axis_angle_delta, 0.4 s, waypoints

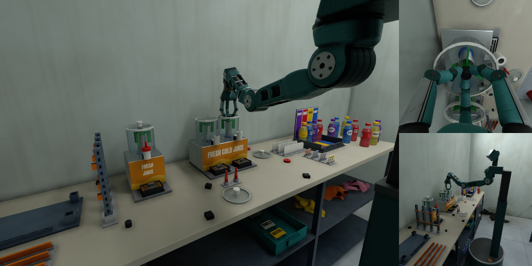R 694 -125 277, 1 1 -100, -87 48 0, 14, tips 0 -15 151, 15 9 151, -12 7 151. Base. Camera -184 528 452, 86 -45 -24, -47 -88 -4

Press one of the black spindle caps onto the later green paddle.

position: 0.0 -0.1 -2.0; rotation: -0.60 0.80 0.02 1.0; gripper: 3.1; thumb: 0.0 3.1 -2.1; index: -3.9 -2.2 -3.4; middle: 3.8 -2.2 -3.5
base: 0.0 0.0 0.0
